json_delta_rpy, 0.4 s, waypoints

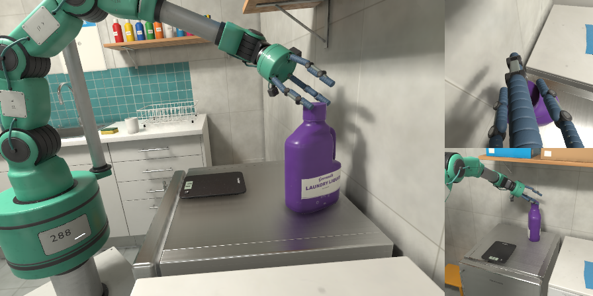R 813 504 305, 84 -18 -51, 8 -90 44, 63. Camera 1061 -97 381, -68 67 -30, 72 69 -9

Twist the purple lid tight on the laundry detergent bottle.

{"arm": {"position": {"x": 0.1, "y": 0.1, "z": -1.4}, "rotation": {"roll": 0.5, "pitch": 0.5, "yaw": -0.5}, "grip": 0.78}}
